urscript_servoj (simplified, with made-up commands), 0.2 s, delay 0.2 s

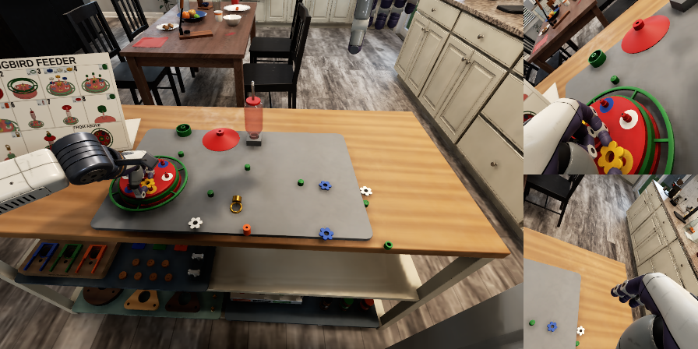R joints 138 29 -97 96 96 -102 86, 500 -120 443, 0 0 -100, 91 -42 0, 96, tips 15 -12 123, 21 106 124, 4 106 125, -13 107 122, -28 104 102. L joints 66 71 -76 117 47 -62 58, 540 317 65, 3 0 -100, -100 -6 -3, 16, tips 16 -22 106, 18 -62 108, 6 -45 65, -10 -43 57, -22 -42 52. Torso joints 651. Base. Head 2 46. Camera 130 3 544, 69 3 -72, 4 -100 0
right: servoj([2.4149, 0.5118, -1.6941, 1.6829, 1.6769, -1.7793, 1.4982])
right: rq_move(0)
right: set_thumb([0.015, -0.012, 0.123])
right: set_index([0.021, 0.106, 0.124])
right: set_middle([0.004, 0.106, 0.125])
right: set_ring([-0.013, 0.107, 0.122])
right: set_little([-0.028, 0.104, 0.102])
left: servoj([1.1569, 1.2325, -1.3251, 2.0364, 0.8264, -1.0864, 1.0140])
left: rq_move(212)
left: set_thumb([0.016, -0.022, 0.106])
left: set_index([0.018, -0.062, 0.108])
left: set_middle([0.006, -0.045, 0.065])
left: set_ring([-0.010, -0.043, 0.057])
left: set_little([-0.022, -0.042, 0.052])
set_torso([0.651])
set_base([0.000, 0.000, 0.0000])
set_head([0.0422, 0.8060])

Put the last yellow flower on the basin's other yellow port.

left: servoj([1.1251, 1.2235, -1.3365, 2.0256, 0.7856, -1.0617, 1.0353])
left: rq_move(223)
left: set_thumb([0.016, -0.024, 0.105])
left: set_index([0.018, -0.058, 0.106])
left: set_ring([-0.010, -0.042, 0.057])
left: set_little([-0.021, -0.041, 0.052])
